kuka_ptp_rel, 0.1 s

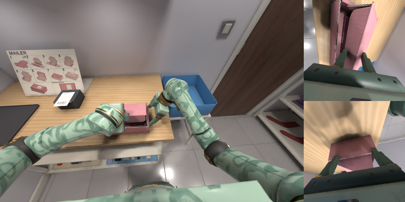R joints 33 6 -26 102 93 -130 1, 445 -24 82, 1 52 -85, -100 1 0, 100. L joints 50 32 -66 134 72 -135 35, 415 109 124, 58 -1 -81, 81 -1 58, 43. Torso joints 360. Base. Head -5 49. Camera 134 -7 544, 66 -5 -75, -8 -100 0

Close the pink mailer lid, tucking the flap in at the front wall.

R: GRIP(99.8)
L: PTP_REL {A1 0.29, A2 -0.21, A3 0.50, A4 -0.69, A5 3.74, A6 -1.11, A7 0.90}
L: GRIP(42.5)
